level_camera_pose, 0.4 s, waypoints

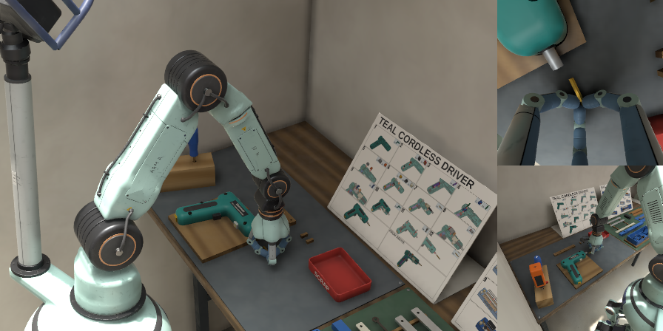R 53 1262 1309, 0 100 0, 91 0 -42, 4, tips 0 -9 132, 10 7 132, -8 4 131. Base. Camera 1263, 0 59 80, 100 0 0
R513815577500600500591500458004t500500500i500500500m500500500 B500500500

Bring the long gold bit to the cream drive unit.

R513816577500600500591500458000t500501498i496499498m504500497
